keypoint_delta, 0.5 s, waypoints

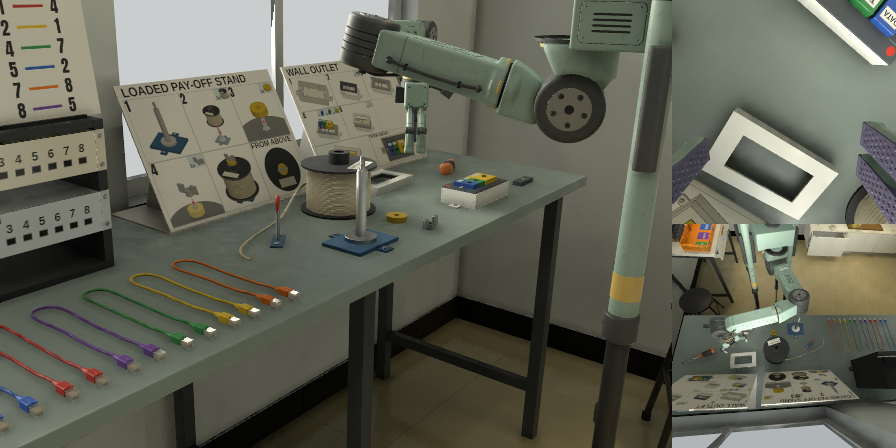R 183 361 1709, 0 100 -1, -5 -1 -100, 111. Base. Camera 464, 0 31 95, 100 -1 0

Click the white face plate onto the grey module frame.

R435521518396499460602503544 B500500500
